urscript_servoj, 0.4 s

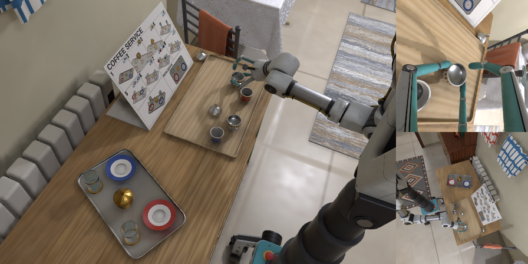R joints -16 14 17 99 -1 -43 85, 453 -574 58, 62 -38 -69, -16 -92 36, 49, tips 0 -35 199, 21 12 198, -28 19 199. Torso joints 514. Base. Camera 263 473 1049, 18 -57 -80, -93 -37 5
servoj([-0.2785, 0.2439, 0.2996, 1.7248, -0.0099, -0.7556, 1.4916])
rq_move(183)
set_thumb([0.000, -0.035, 0.199])
set_index([0.021, 0.012, 0.198])
set_middle([-0.028, 0.019, 0.199])
set_torso([0.514])
set_base([0.000, 0.000, 0.0000])

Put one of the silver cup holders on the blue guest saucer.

servoj([-0.2761, 0.2548, 0.2792, 1.7794, 0.0012, -0.8085, 1.4849])
rq_move(205)
set_thumb([0.000, -0.027, 0.198])
set_index([0.021, 0.012, 0.197])
set_middle([-0.021, 0.010, 0.197])
